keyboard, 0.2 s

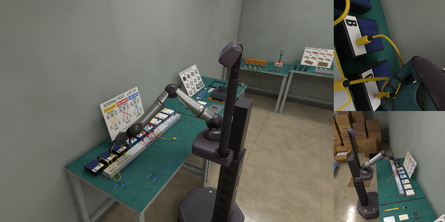R -324 965 1276, -3 90 42, -100 -6 4, 1, tips 14 35 125, 16 56 126, 6 45 64, -10 42 57, -22 41 52. Base. Camera 1040, 0 47 88, 100 0 0

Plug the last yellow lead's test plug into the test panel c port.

> d2 f3 w1 x1 thumb 1 7 -3 index 2 -6 -4
